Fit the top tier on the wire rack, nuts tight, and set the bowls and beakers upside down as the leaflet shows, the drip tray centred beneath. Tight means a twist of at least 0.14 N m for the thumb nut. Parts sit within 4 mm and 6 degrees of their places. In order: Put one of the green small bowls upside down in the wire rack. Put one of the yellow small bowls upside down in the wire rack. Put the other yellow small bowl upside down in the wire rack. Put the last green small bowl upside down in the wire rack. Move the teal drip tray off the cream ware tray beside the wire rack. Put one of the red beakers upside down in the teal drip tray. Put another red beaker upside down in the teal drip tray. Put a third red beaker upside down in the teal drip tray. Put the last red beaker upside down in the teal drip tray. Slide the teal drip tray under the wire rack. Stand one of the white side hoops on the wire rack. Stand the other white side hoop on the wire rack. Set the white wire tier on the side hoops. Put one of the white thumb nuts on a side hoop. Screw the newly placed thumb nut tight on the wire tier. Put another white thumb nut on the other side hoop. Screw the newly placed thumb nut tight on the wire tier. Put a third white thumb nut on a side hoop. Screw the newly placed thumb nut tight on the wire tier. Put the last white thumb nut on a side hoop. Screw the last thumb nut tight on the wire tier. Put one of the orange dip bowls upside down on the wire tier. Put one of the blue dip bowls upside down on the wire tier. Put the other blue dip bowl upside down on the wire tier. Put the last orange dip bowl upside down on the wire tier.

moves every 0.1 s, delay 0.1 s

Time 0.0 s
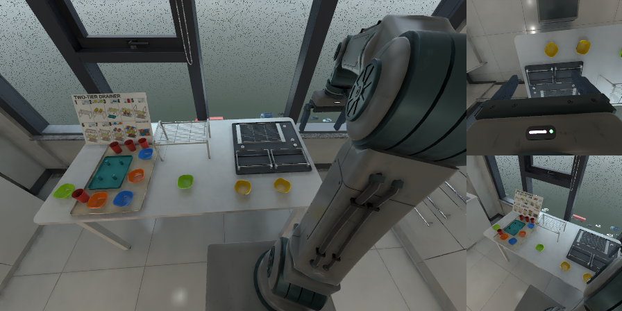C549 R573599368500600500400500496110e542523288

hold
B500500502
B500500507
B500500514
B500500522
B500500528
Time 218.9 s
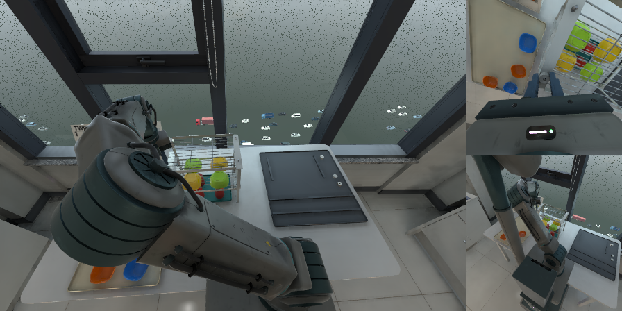C549 R437628353501600501588499548031e472546277

R501500500
hold
hold
hold
R501493500e499501498
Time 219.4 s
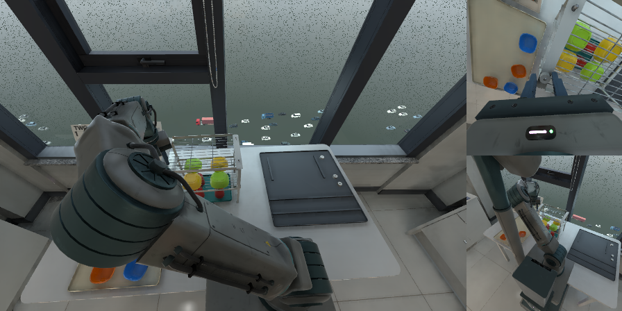C549 R437628353501600501588499548031e472546277

R502485501500499500500e500500496
R510477504500492500500e503497496
R522474508499484500500e510491500
R538475513499475500500
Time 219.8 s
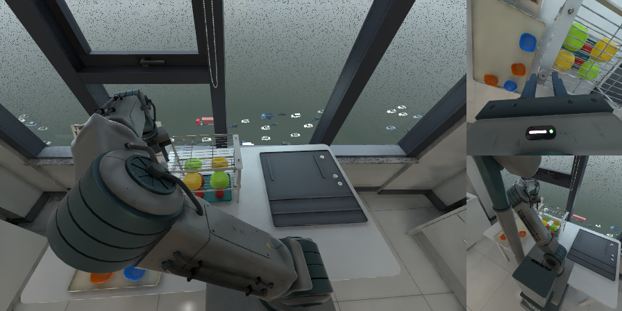C549 R440621355501600501584499554031e474545275

R552480518499466499500
R559486519498461499500
R561491518498460499500e542476519
R562495518498460499500
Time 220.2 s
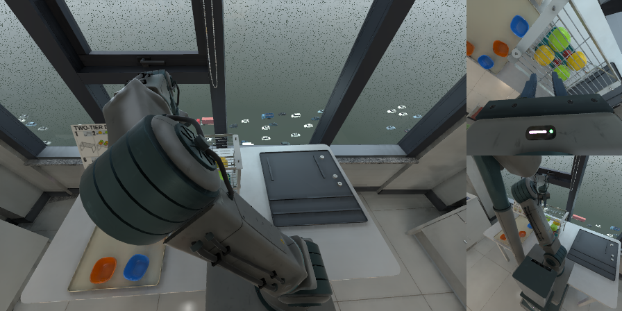C549 R465613362501600499541500591031e490534282

R563499517498460499500
R563503516498461499500
R563505515498463500500
R564508515497465500500
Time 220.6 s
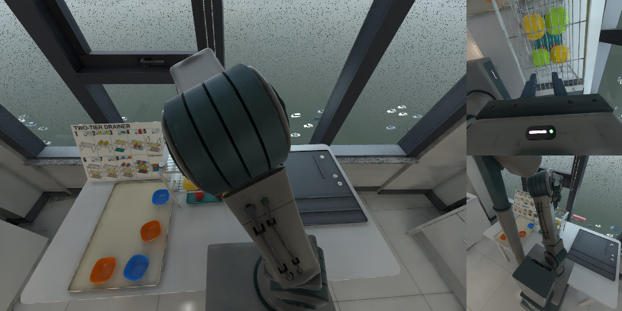C549 R488614368503600498491502600031e504528288

R564510514497467499500
R563513513498469499500
R563514512498471500500e511502518
R563516512498473500500
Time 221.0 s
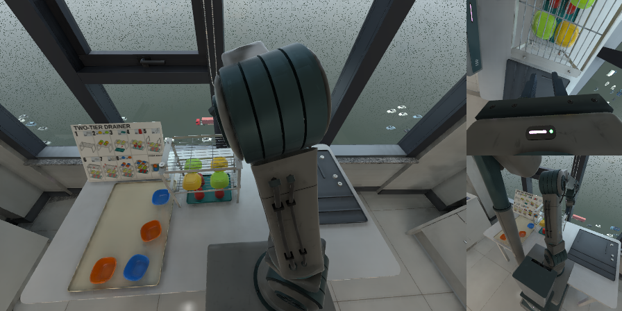C549 R518619374504600496442506581031e511528296

R561518511498474500500
R561520510498476500500
R562521510498478501500
R561523510499480501500
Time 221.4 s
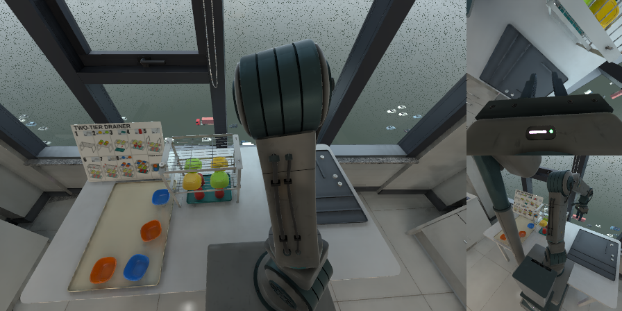C549 R541626378505600495420507559031e517531308

R560524509499482501500
R560525507500484501500e518514533
R559527508500485501500
R558528507500486501500
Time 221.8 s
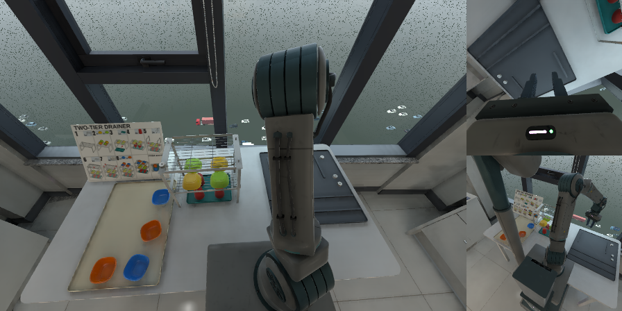C549 R570638382505600495406506534031e525537322

R558529507501487501500
R558530506501488501500
R556532506501490501500
R555534506501491501500
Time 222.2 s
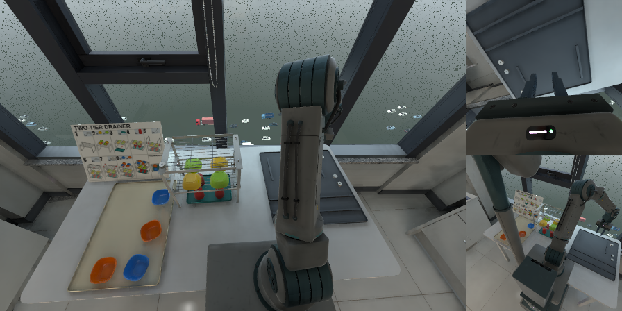C549 R594651384504600496402504517031e541546335

R555535505502491501500
R554536504502492502500e542532520
R553537504502493502500
R550539504502494501500
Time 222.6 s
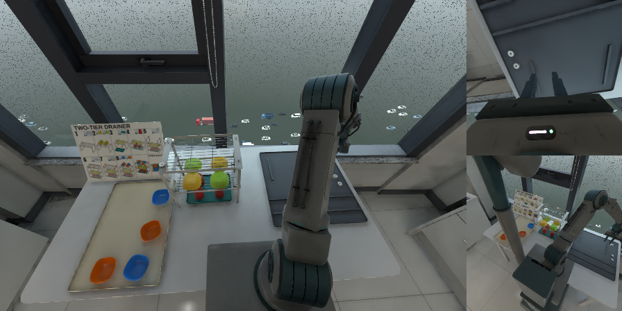C549 R618666386501600498400501505031e560560343

R547540504502495501500
R539537503501496500500
R530532503501497500500
R518523503501497500500
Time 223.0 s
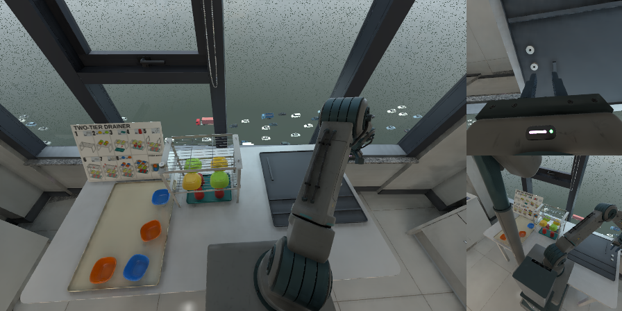C549 R635682387500600499400500499031e576575347

R510515502
R504508501
hold
R500500500
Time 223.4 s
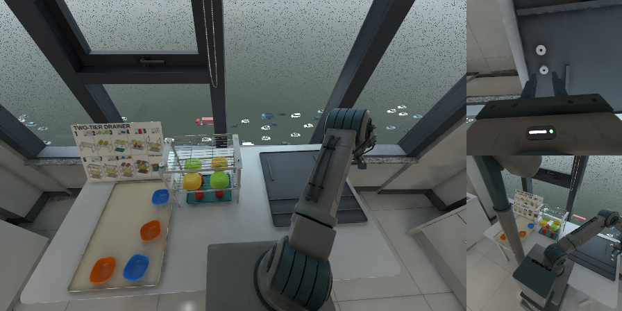C549 R638687388500600499400500497031e579579347

hold
hold
R500506500
R500512500
R500517499501500500500
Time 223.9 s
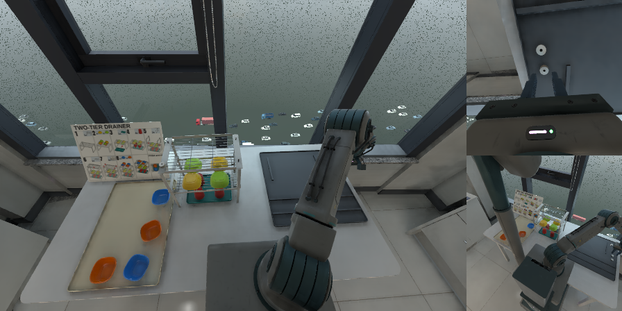C549 R638690388500600500400500497031e579580347

R499517499
R500515499
R500513501
R500508500
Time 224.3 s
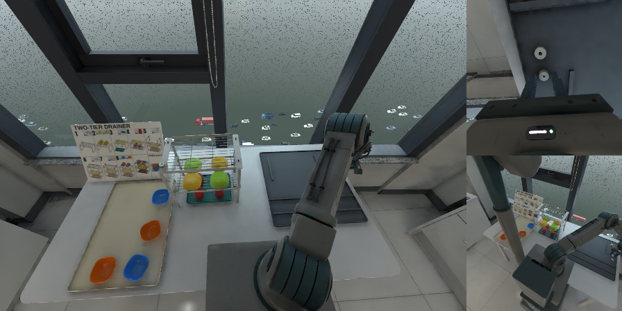C549 R638696388500600500400500497031e581584348

hold
hold
hold
R500500500500500500469
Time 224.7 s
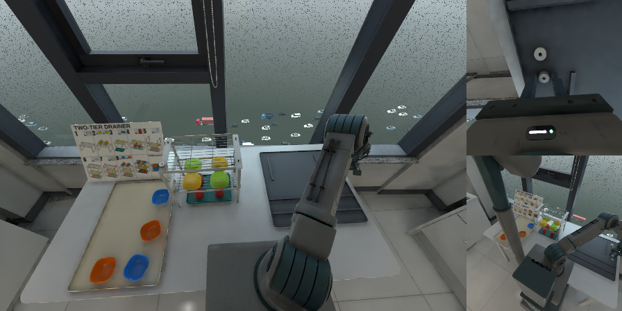C549 R638696388500600500400501497031e581584348

hold
hold
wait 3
R500492500
R498484501500499500500
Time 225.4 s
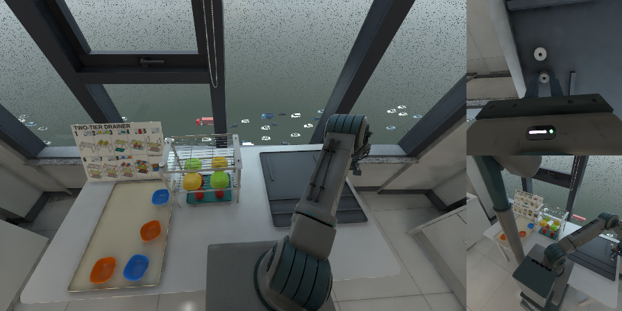C549 R638696388500600500400500497021e581584348

R487477501503493501500
R474474500506486502500e490465488
R460468500510478504500e490453478
R450464501514471504500e494448468
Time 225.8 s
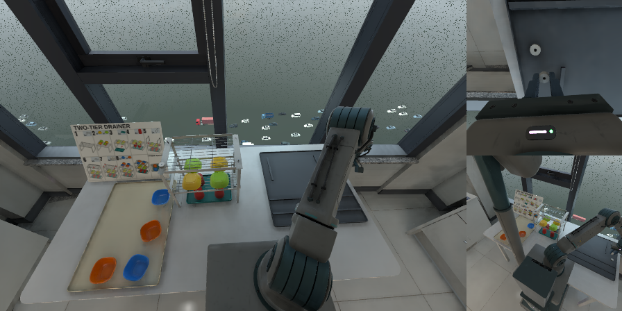C549 R627684388497600509402499478021e577569342

R447463501516466503500
R446463501517463501500
R447463501516463499500
R448463500516463497500
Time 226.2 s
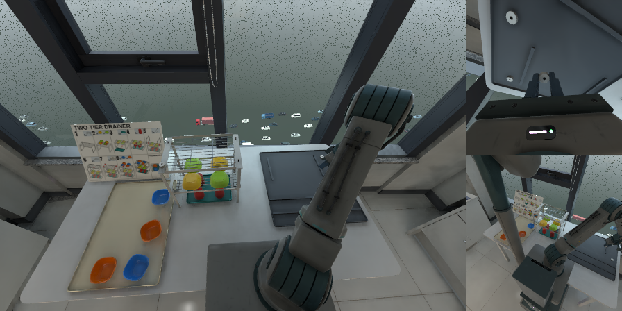C549 R605669388486595527427509433021e576549325

R448464500515462494500
R449464500513462491500
R448465500511463489500
R447465499509463487500
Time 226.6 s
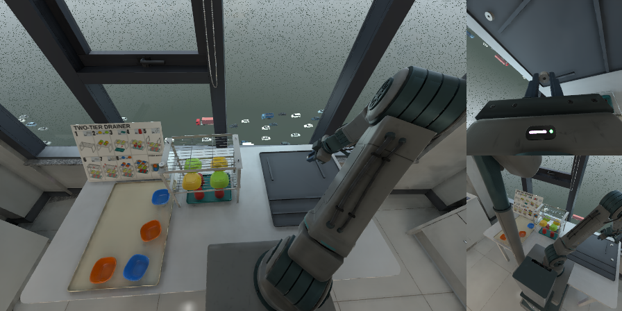C549 R582654388480591535475530408021e570537312

R448465498506463486500
R447466498503463485500
R446467498501463484500
R446467497499463483500
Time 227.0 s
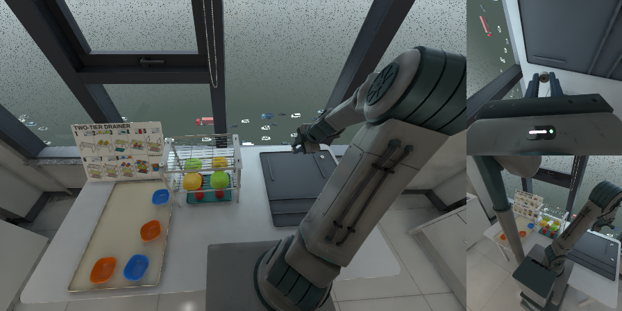C549 R563641387482593531527535410021e556529303

R446468497497464484500
R445469498495464485500
R444471498494464487500
R443473498493464489500
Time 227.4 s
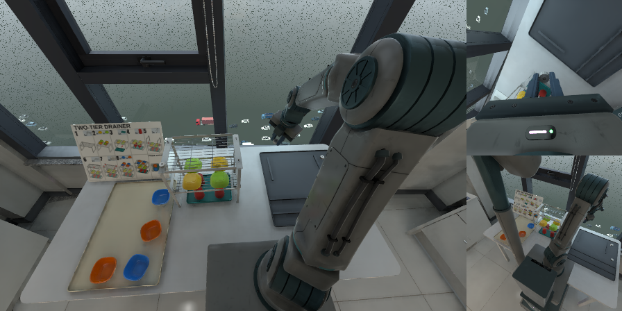C549 R537626386492598517580517443021e545526300

R442476498492466491500
R442480499492469492500
R448488499494474494500
R456496499495480497500
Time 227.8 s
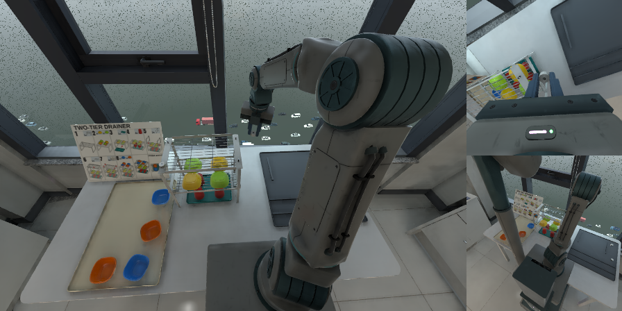C549 R513618386499600504599501484021e540528306

R471503500496487499500
R484507500497492499500
R493506500
R497503500500499500500
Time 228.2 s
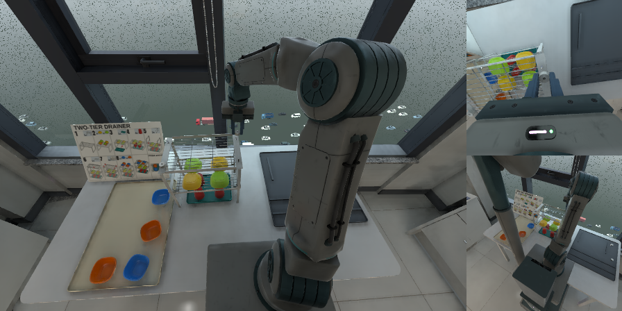C549 R504620385501600500600499498021e538530311

R499501500
hold
hold
R500502501500495500500
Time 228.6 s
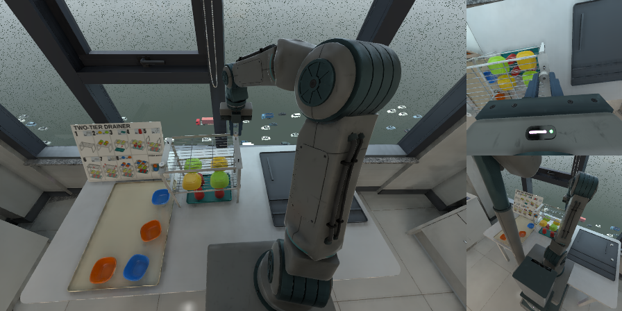C549 R504620386501600500600499498021e538530312

R500504502500490500500
R500506504500485500500
R500507504500482500500
R500507503501483500500e500502504
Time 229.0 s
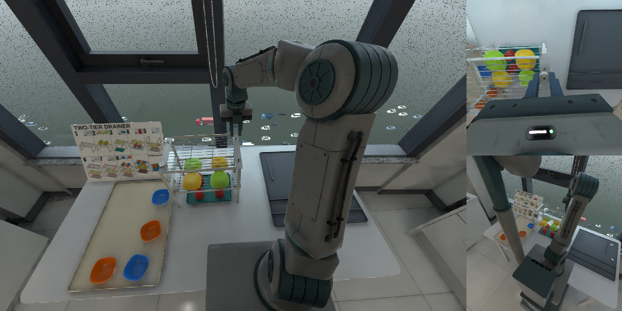C549 R504622387501600500598499519021e539532314

R500507503501487500500e499501503
R500507501500492500500
R501509501
R500510500
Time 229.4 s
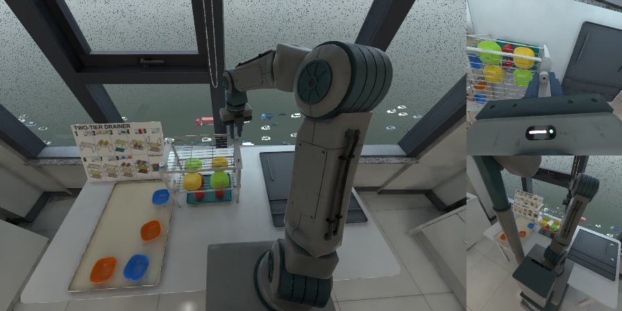C549 R504626388501600500595499531021e539532316

R500509499
R500505500
hold
hold
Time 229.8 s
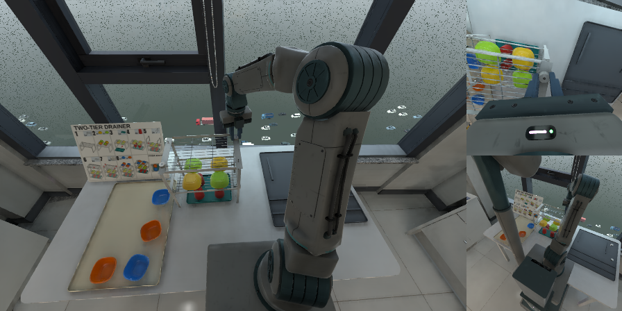C549 R504627388501600500595499531021e539533316

R500503500500525500500
R500503500500550500500
R500503500500560500500
R500503500500561500500
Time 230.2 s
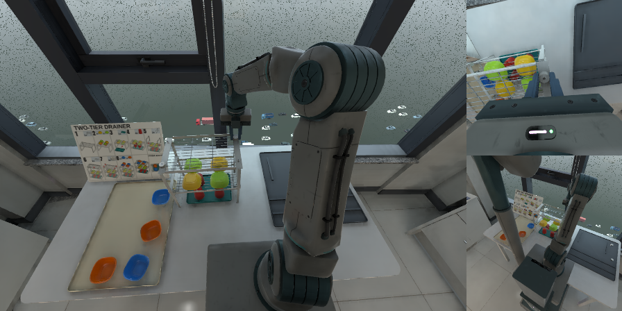C549 R504627388501600500594499465021e536532315

R500503500500562500500
R500503500500562500500
R500503500500561500500
R500503500500561500500
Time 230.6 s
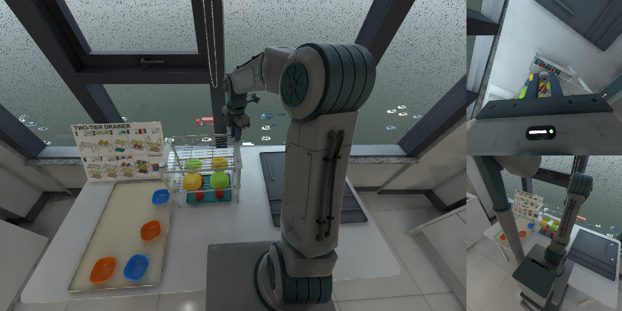C549 R504627388500600500531500405021e531532314

R500503500500562500500
R500502501500562500500
R500502501500561499500
R500502501500561499500
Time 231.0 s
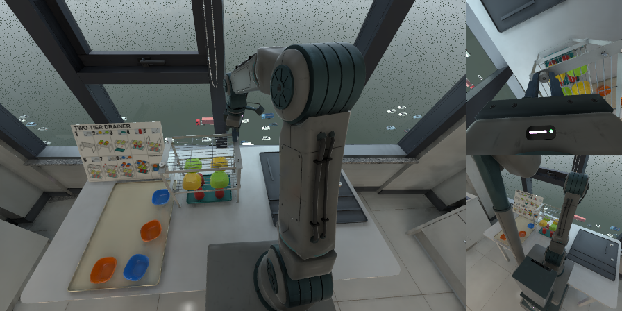C549 R504627388501600500455501411021e527531313

R501502501501562500500
R501502501501562500500
R501502501500562500500
R501502501500562500500
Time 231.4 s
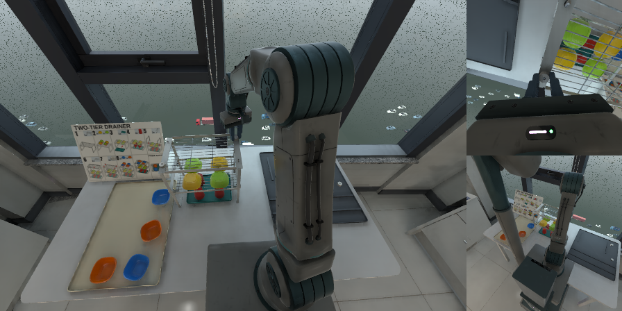C549 R504627388500600500402500480021e524531312

R501502501501561499500
R501502501501561499500
R501501501500562500500
R501501501500562500500
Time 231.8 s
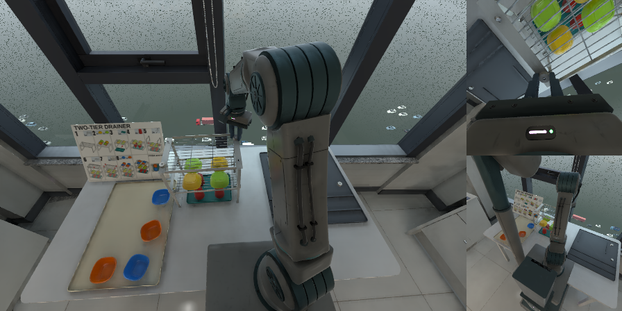C549 R504627388500600500431500572021e520531311

R501501501500561499500
R501501500501561499500
R501501500501562499500
R500501500500562500500
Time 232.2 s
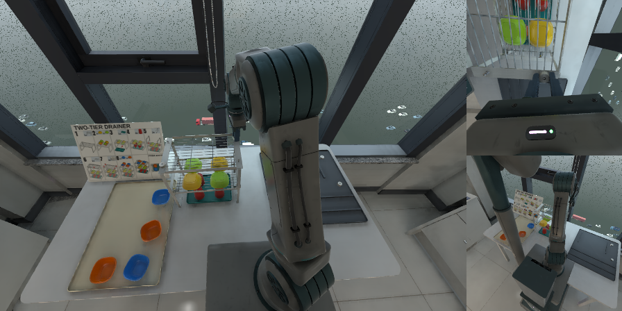C549 R504627388501600501513499599021e515532310

R500501500500562500500
R500501500501561500500
R500501500501561500500
R500501500501559500500
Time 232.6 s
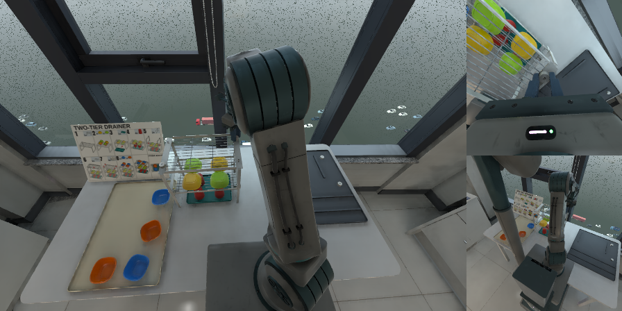C549 R504627388500600500579500561021e510533309

R500501500501547499500
R500501500500534499500e482505498
R500502500500527500500e468511496
R500502500500526499500e451520494
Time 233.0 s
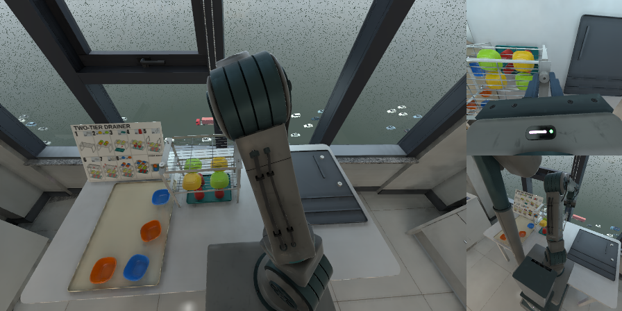C549 R504627388500600500600500509021e502535308

R499502500501522499500e446526495
R499501500501513499500
hold
Re496503500
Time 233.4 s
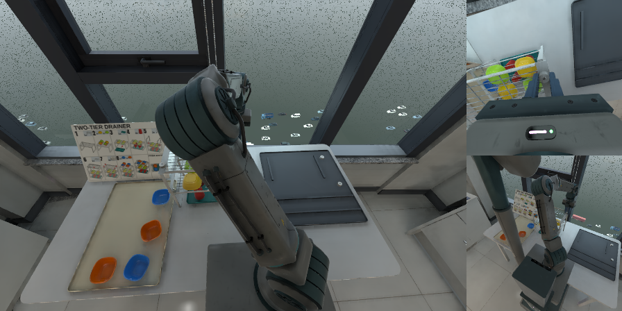C549 R504627388501600501599499488021e488542306

hold
hold
R500501500500500500510
R500501500500500500507
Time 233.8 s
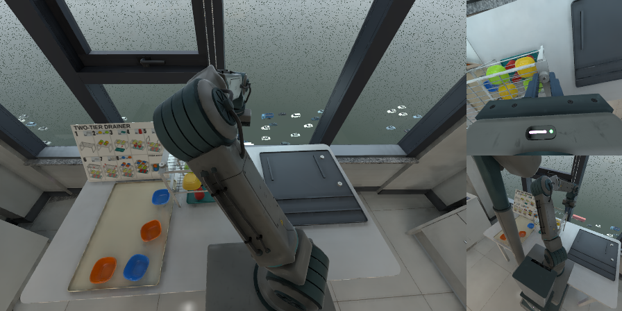C549 R504627388501600500599499488031e488542306

hold
hold
R500500500500492500500
R500500500500470500500
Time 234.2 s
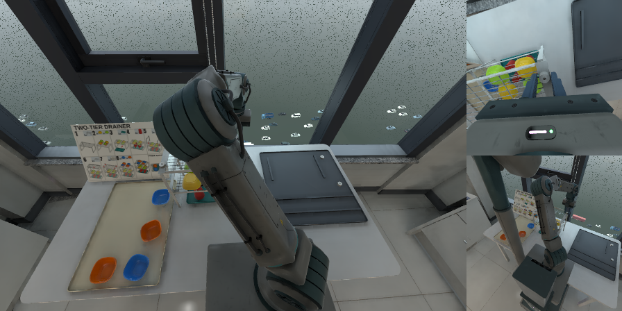C549 R504628388501600500600499492028e488542306

R501499500499450500500
R501499500499441500500
R501500501500440500500
R500500500500440500500
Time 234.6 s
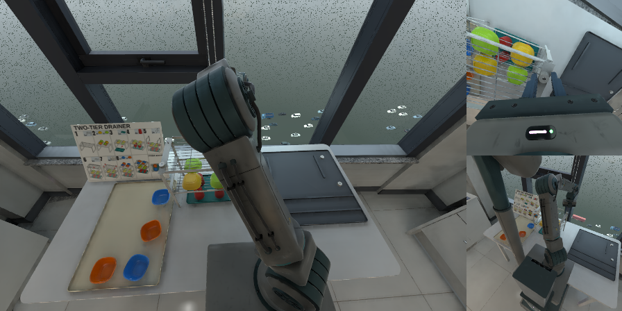C549 R504628388501600501575499566028e497537307

R500499500499439500500
R500500500499439500500
R501500500499439500500
R501500499499440500500
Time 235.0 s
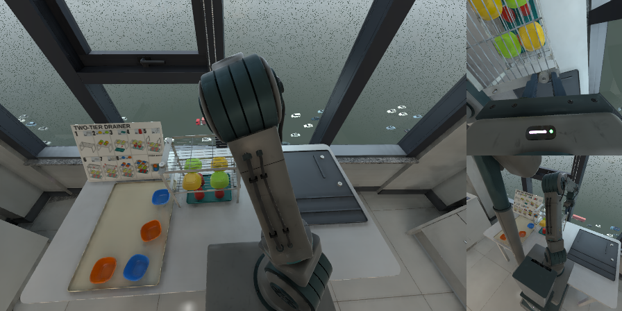C549 R504628388501600500483500599028e505534308

R500500500499440500500e512496502
R500500500499439500500
R500500500499439500500
R501500500500440500500
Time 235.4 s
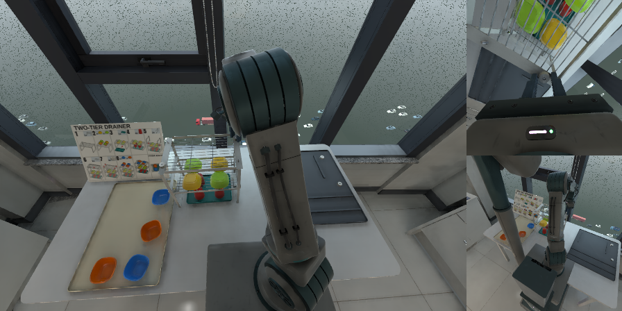C549 R504628388501600500413501548028e511533309

R501500500500440500500
R500499500499439500500
R500500500499439500500
R500500500499439500500e508500502
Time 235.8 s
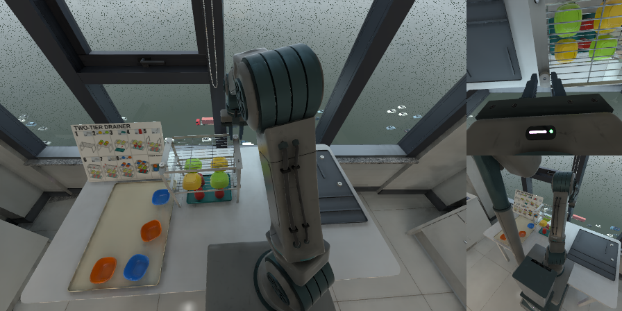C549 R504628388501600501408501462028e517532310

R501500500499440500500
R500500500499440500500
R501500500500439500500
R500500500500439500500
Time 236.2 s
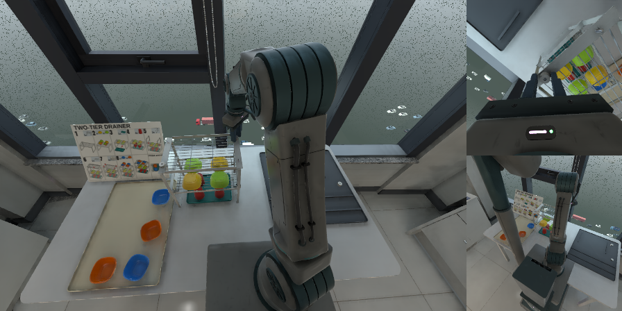C549 R504628388501600501461501408028e521531311

R500499500499439500500
R500500500499439500500
R500500500500440500500
R500500500500440500500e506499501
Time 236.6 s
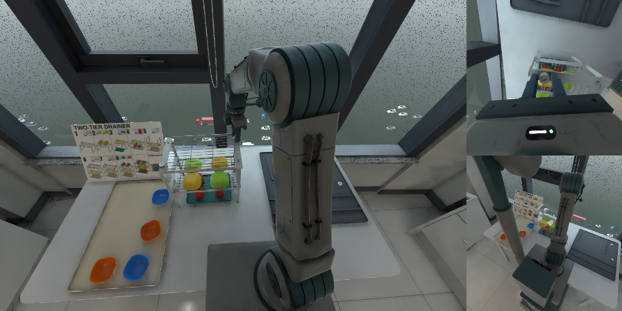C549 R504627388501600501548500412028e525531312

R500500500500439500500
R500500500499439500500
R501500500499447500500
R501500500500469500500
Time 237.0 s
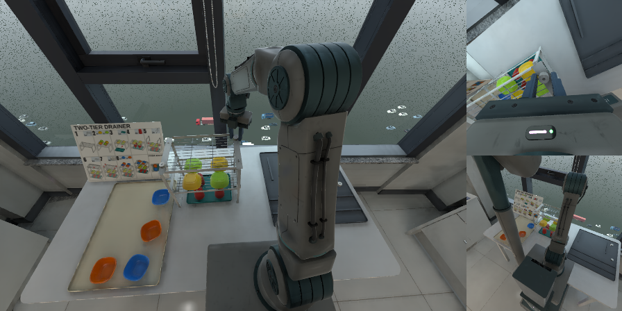C549 R504628388501600500598499479028e528531313

hold
hold
hold
R500500500500500501472
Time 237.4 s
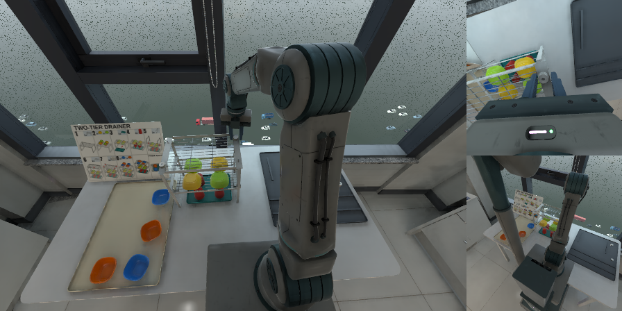C549 R504628388501600501599499488027e529531313

hold
hold
hold
R500500500500508500500
R500500500500530500500
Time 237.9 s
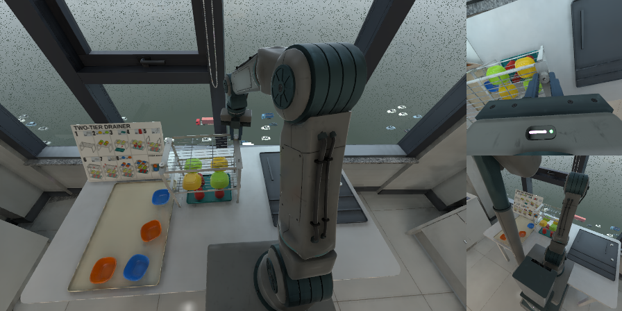C549 R504628388501600501599499484021e529531313

R500500500500550500500
R500500500500559500500
R500500500500561500500
R500500500501561500500
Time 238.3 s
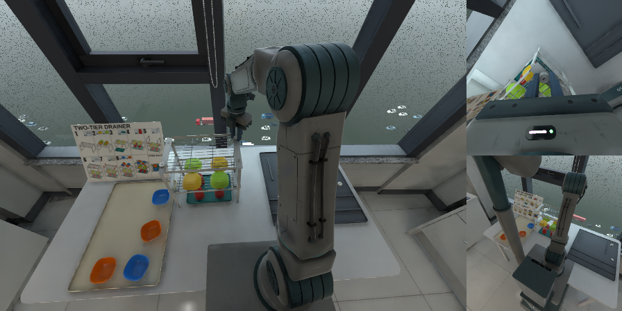C549 R504628388501600500566500425021e525531312

R500500500501560500500
R500500501501561500500e488500496
R500500501501561500500
R500500501501561499500
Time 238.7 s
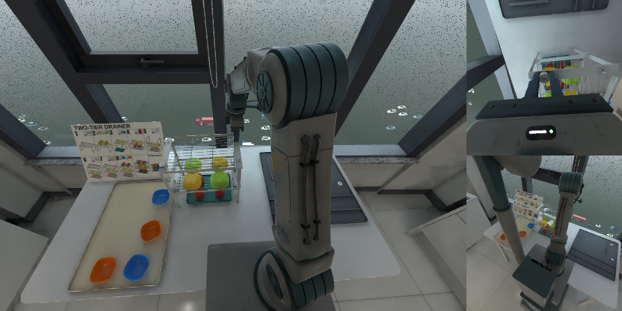C549 R504628388501600500471500404021e521532311

R501500501501561499500
R501500501501560500500
R501500501501560500500
R501499501501561499500
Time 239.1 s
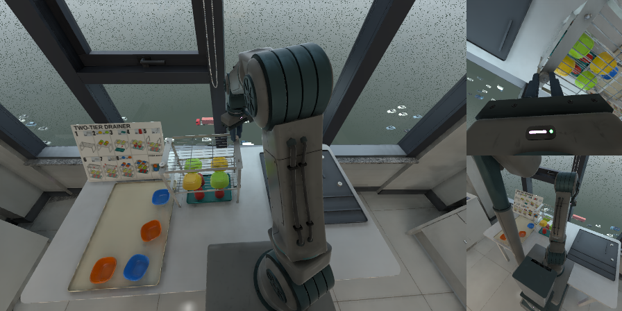C549 R504628388500600500412500452021e517532311

R501499501501561499500
R501499501501561499500e486502496
R501499500501561499500
R501499500501561499500
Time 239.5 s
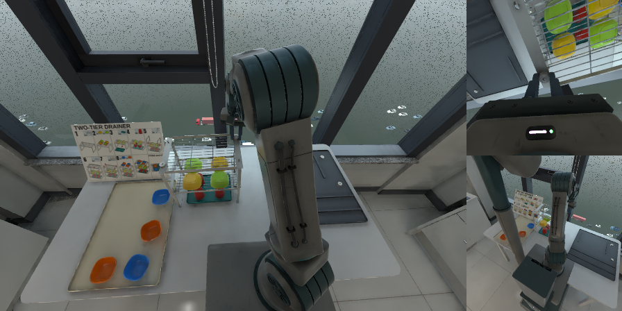C549 R504628388500600500408500539021e512533309

R502499500501561499500
R502499500500560499500
R501499500500560499500
R501499500500561499500e481506497
